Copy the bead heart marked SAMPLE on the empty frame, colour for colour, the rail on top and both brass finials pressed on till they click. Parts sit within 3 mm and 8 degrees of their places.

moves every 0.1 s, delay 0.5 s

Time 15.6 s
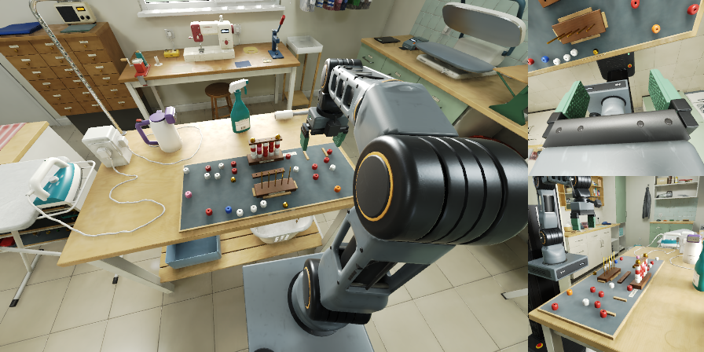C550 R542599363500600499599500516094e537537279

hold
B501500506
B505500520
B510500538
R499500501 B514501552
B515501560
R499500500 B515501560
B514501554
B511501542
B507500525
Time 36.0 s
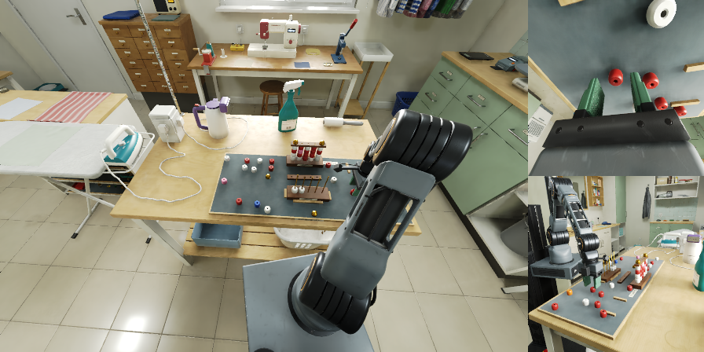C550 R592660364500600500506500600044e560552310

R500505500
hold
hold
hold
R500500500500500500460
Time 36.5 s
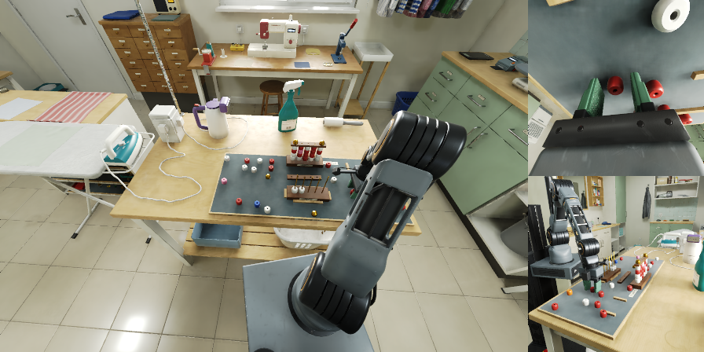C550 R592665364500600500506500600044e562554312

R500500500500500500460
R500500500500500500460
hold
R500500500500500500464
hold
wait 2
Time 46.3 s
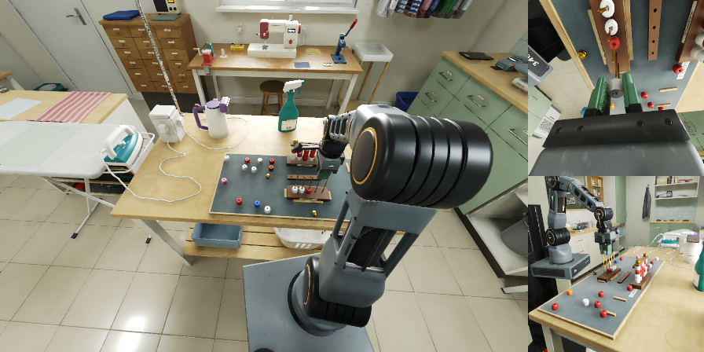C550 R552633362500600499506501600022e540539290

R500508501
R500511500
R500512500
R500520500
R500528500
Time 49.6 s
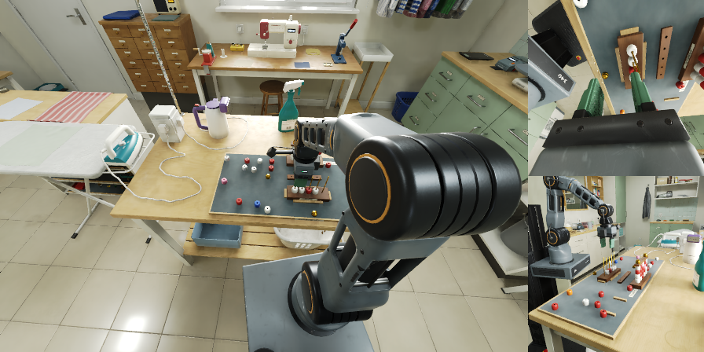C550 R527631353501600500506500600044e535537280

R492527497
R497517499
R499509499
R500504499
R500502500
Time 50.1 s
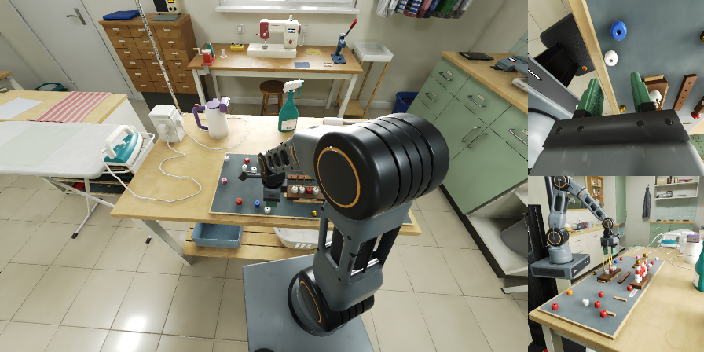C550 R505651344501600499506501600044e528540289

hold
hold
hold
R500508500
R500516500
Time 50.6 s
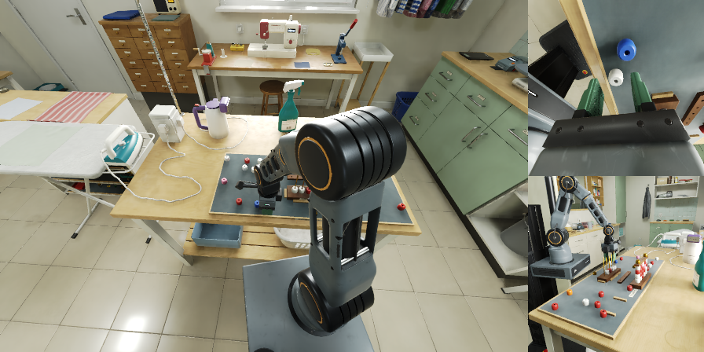C550 R503659343501600499506501600044e525542296

R500515500
R500510500
R500505500
hold
hold
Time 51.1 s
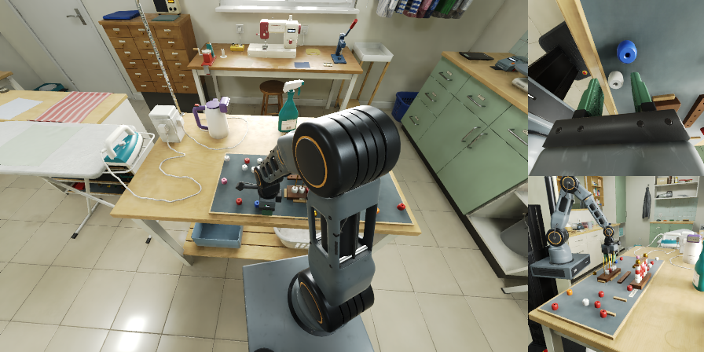C550 R503662343500600499506501600044e524543297

R500500499500500500460
R500500500500500500460
R500500500500500500460
hold
R500500500500500500460
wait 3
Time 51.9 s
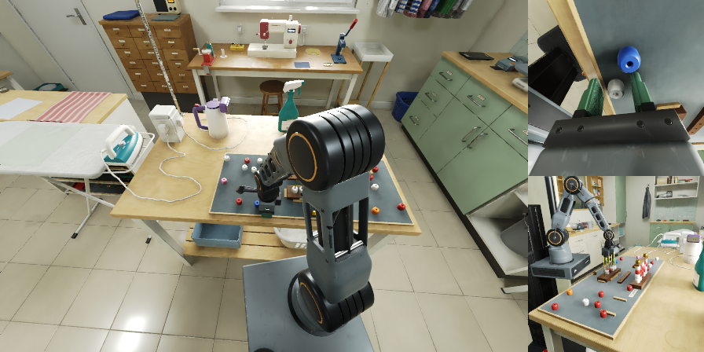C550 R503666343500600499506501600044e523545301

R501496500
R504480501
R509463502
R522454506
R535455512
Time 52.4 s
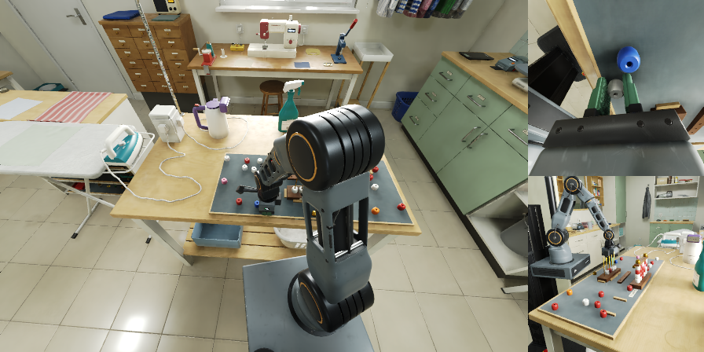C550 R503666343500600499506501600023e523545301

R545461515
R551467517
R555474518
R557478519
R557483518
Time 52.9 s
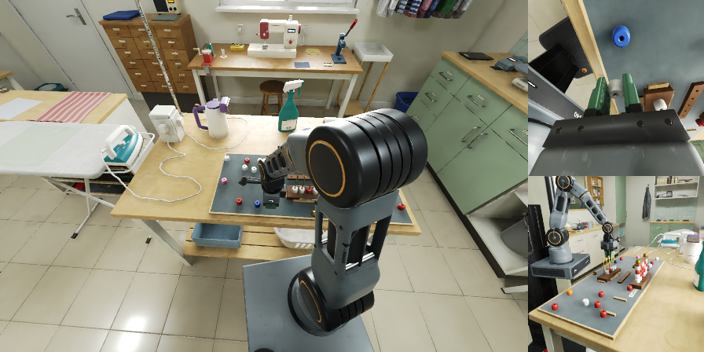C550 R508652345500600500506500600023e529540290

R555487517
R546492515
R534497511
R521500507
R511501504
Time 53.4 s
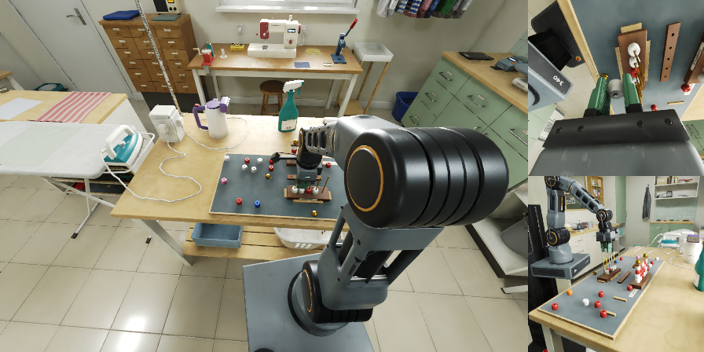C550 R536634354499600499507501600023e537538283

R504502502
hold
hold
hold
R500505500
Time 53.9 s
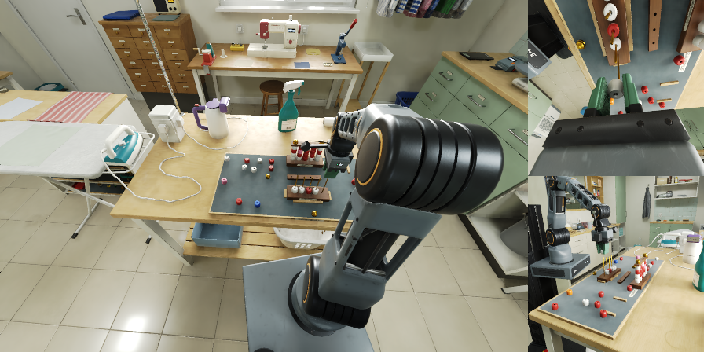C550 R558631361500600499506501600023e541539289

R499509499
R499511500
R500513500
R500523500
R500532500
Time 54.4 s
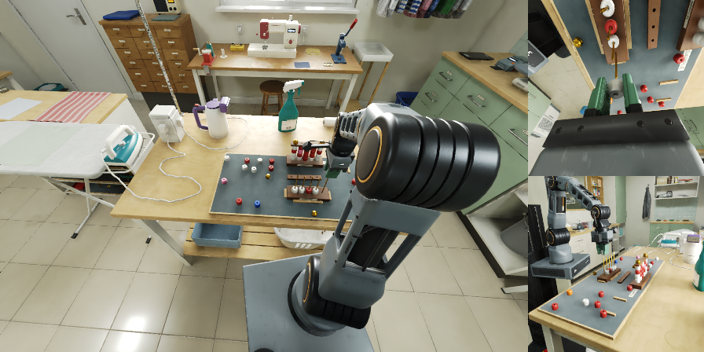C550 R559631362500600499506501600023e541539289

R500531500
R500524500
R500513500
hold
hold
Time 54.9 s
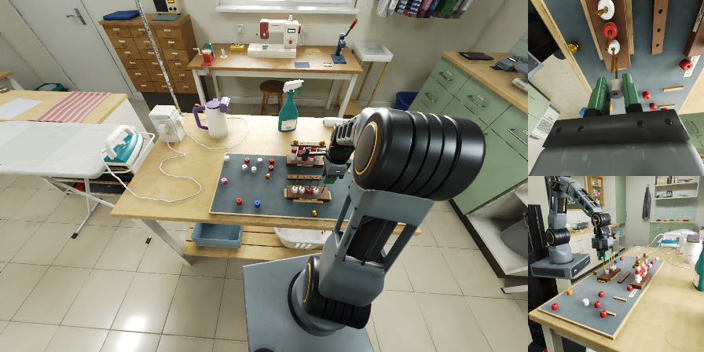C550 R558641362500600499506501600023e542541293

hold
R500500500500500500521
hold
hold
hold
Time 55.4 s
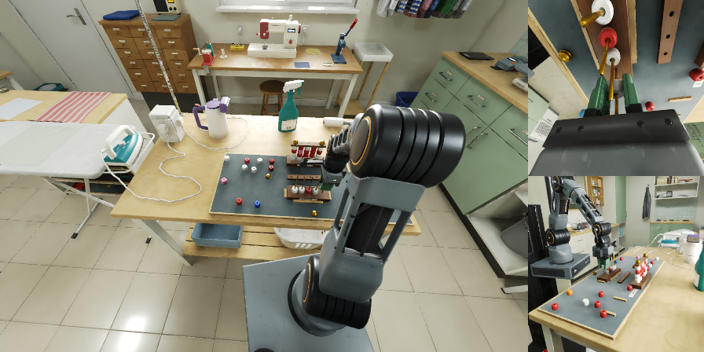C550 R558650362500600499506501600023e544543300

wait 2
R500496500
R498480501
R494463502
R482456508
R468460516
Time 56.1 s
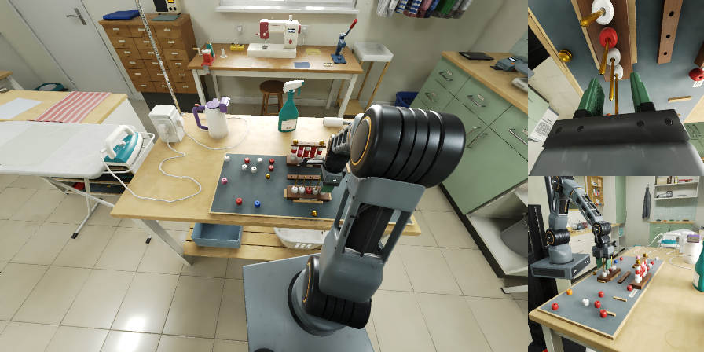C550 R558650362500600499506501600044e544543300

R455475522
R447491525
R444505527
R444514527
R445520526
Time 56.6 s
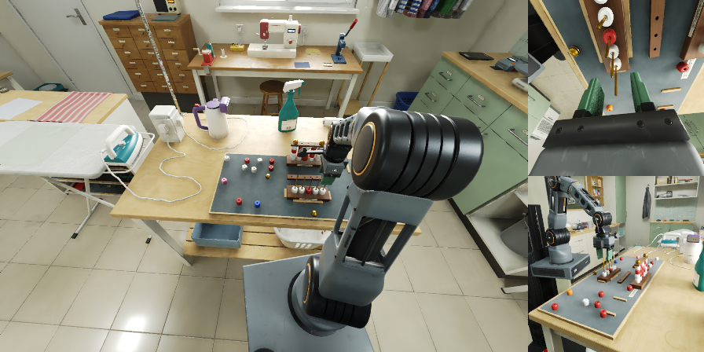C550 R554636364500600500506500600044e541540293

R447524525
R448528525
R449531525
R452534523
R458535520
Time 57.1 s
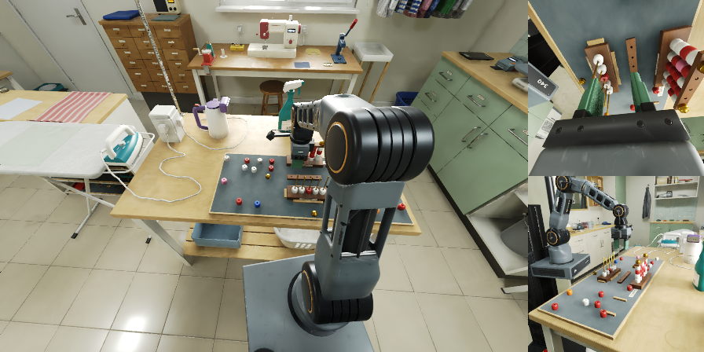C550 R526632377501600499506501600044e534543301

R469532515
R479526510
R489517505
R496510502
R499505500
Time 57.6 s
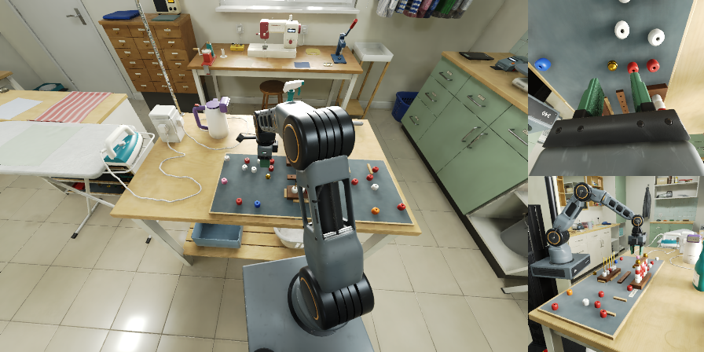C550 R498647390501600499506501600044e521556319

hold
R500501500
hold
hold
hold
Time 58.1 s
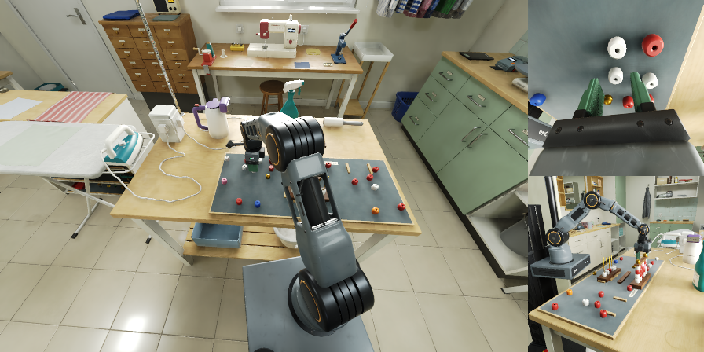C550 R488659394501600499506501600044e515565326

R500509500
R500516500
R500516500
R500510500
R500505499
R500501500
hold
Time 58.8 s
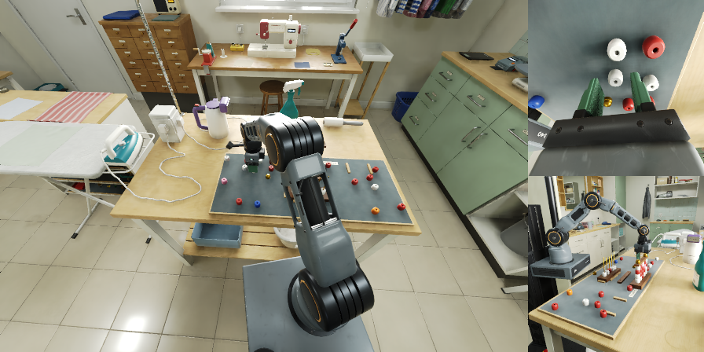C550 R488661394500600499506501600044e515566327

hold
R500500500500500500460
R500500500500500500460
R500500500500500500460
hold
hold
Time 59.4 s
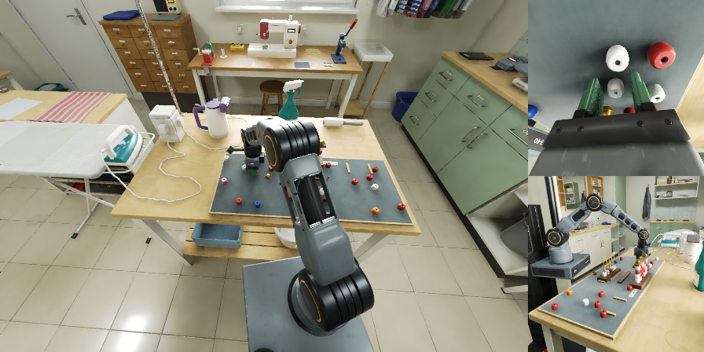C550 R488666394500600499506501600044e514568329

R500500500500500500464
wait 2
R501497500
R503481498
R506464495
R516455488
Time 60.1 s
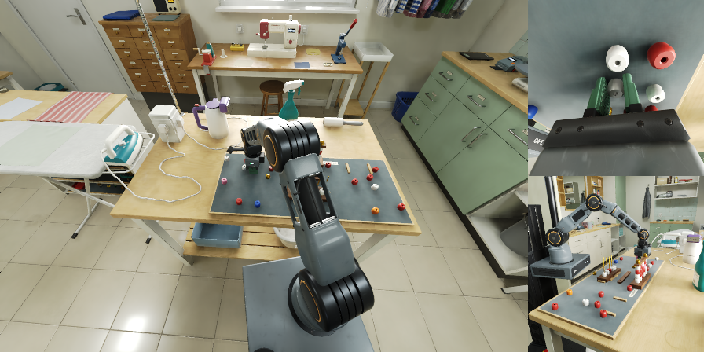C550 R488666394500600499506501600023e514568329

R526455481
R535459474
R540466470
R543473468
R544477467
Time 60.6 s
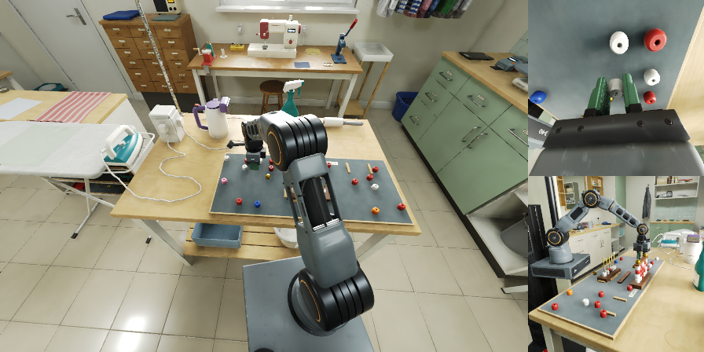C550 R490655393500600500506500600023e516564325

R545482467
R543487468
R534493475
R523497482
R514501490
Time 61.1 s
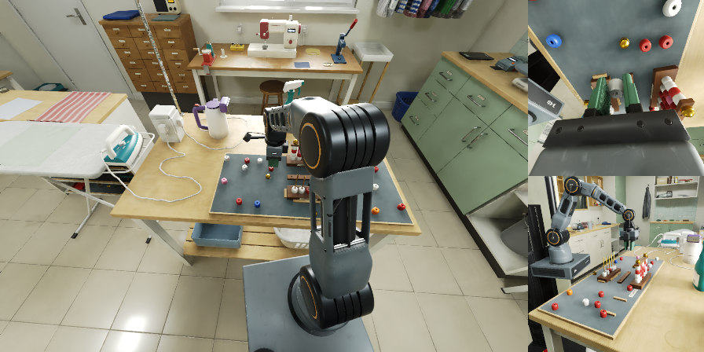C550 R511636378500600500506500600023e527546306

R507502495
R503502498
hold
hold
hold
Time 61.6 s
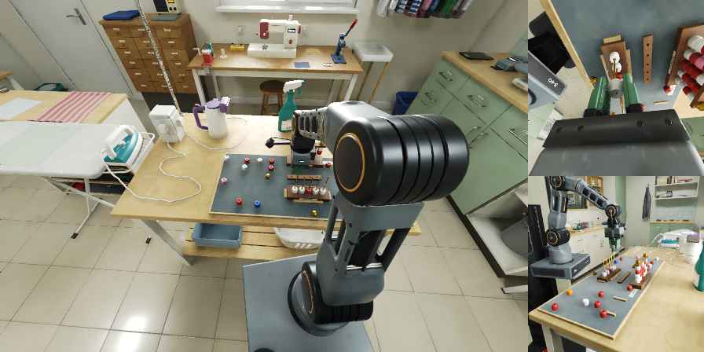C550 R529630364500600500506500600023e535539290

R500504501
R500508501
R500511500
R500513499
R500522500
R500532501
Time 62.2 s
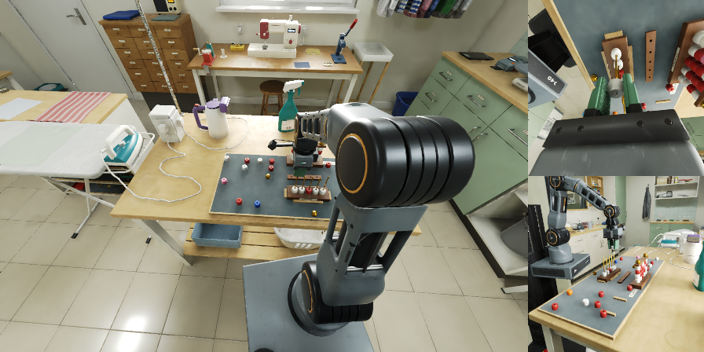C550 R531631363500600499506501600023e535539289

R500532500
R500525500
R500513499
R500504500
hold
